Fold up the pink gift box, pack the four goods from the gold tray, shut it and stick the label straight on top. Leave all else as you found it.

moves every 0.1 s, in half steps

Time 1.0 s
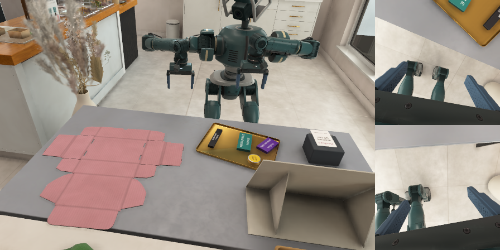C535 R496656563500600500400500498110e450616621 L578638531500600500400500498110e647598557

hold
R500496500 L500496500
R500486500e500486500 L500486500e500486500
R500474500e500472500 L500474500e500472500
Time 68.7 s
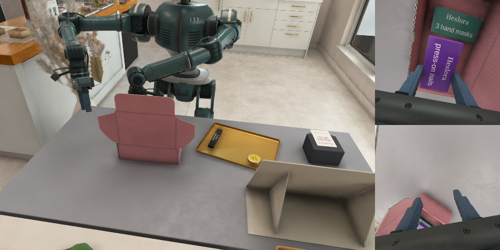C535 R405639472513594469444533576059e369578558 L454656471500600500489500401054e524584497

L480500503498504499500
hold
L504500498499500502500
hold
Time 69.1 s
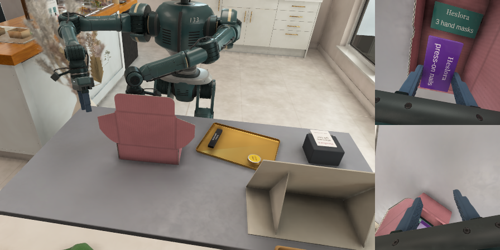C535 R405639472513594469444533576059e369578558 L453656471500600500488500401054e522584498

L500500500
L500506500
L501532498500498500500
L505562496
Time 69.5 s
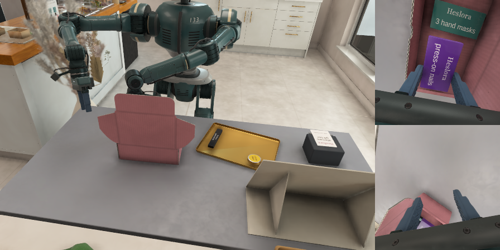C535 R405639472513594469444533576059e369578558 L454661470500600500489500401054e521586498

L504580498
L500582500
L499566502500500500500
L500544500
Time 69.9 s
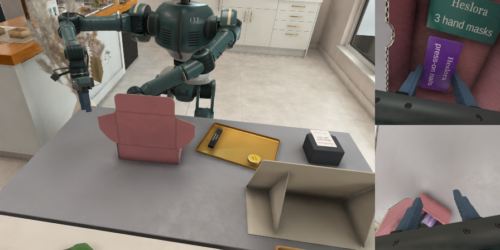C535 R405639472513594469444533576059e369578558 L454676470500600500489500401054e518596501

L500526500
L500516500
L500510500
L500506500500500500510
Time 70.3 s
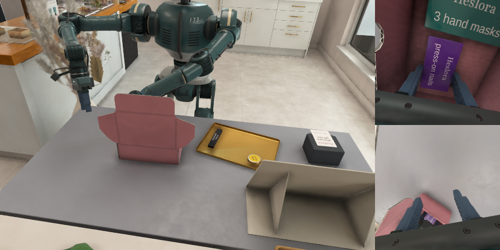C535 R405639472513594469444533576059e369578558 L454680470500600500489500401055e517599503

hold
hold
L500500500
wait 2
L500458500
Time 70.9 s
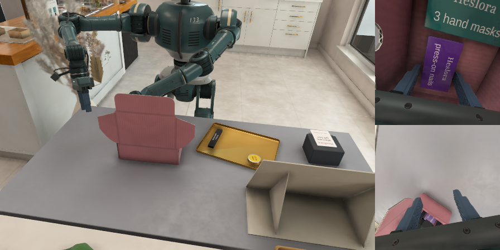C535 R405639472513594469444533576059e369578558 L454679470500600500489500401064e517600503

L500416500
L501402498e519432479
L503408500
L520428497501510498500
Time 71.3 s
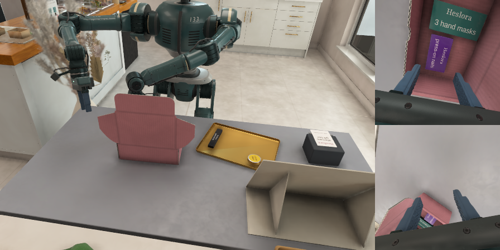C535 R405639472513594469444533576059e369578558 L455658470500600500488500401064e521586498

L539450495501520498497
L557474491500528500500
L567492488500532500500
L570500488503534500500
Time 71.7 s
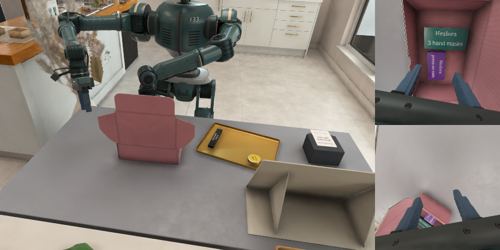C535 R405639472513594469444533576059e369578558 L468654468500600500466500406061e534580494

L571500489503536500497
L570500488500536500500
L570500488500536500500
L571500489500536500500
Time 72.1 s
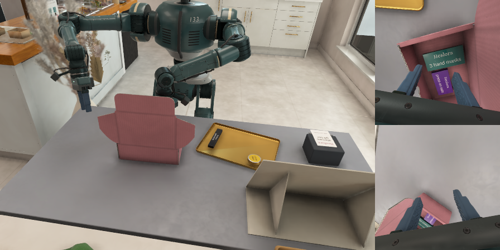C535 R405639472513594469444533576059e369578558 L484653465499600500441500419058e550579491

L571500489500534500497
L570498488501534498500
L570498488501536498500
L571500489500536500500
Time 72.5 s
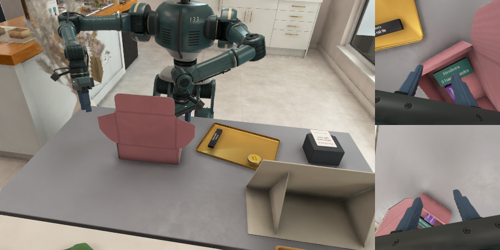C535 R405639472513594469444533576059e369578558 L499653463500600500421500438055e564578492

L571500489500534500497
L568500489500534500500
L570500488501536498500
L570500491501536498500e552490517
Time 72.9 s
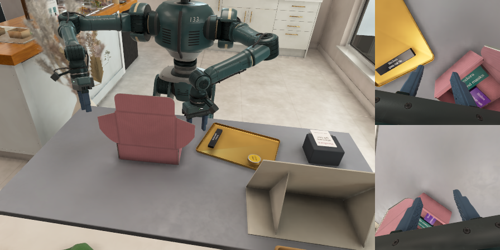C535 R405639472513594469444533576059e369578558 L515653460500600500408500461052e577578495

L568500494500536500497
L560504500500536500500
L554510508500534500500
L546514522500534500500
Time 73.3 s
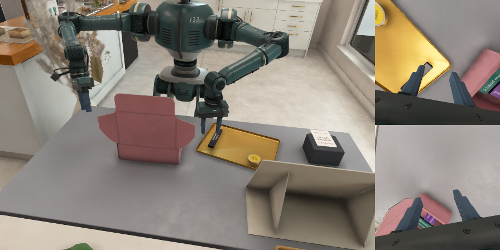C535 R405639472513594469444533576059e369578558 L528655462500600500401499488049e588577499

L536520535500536500497
L526526545501536498500
L522530554501536498500
L518532559500534500500
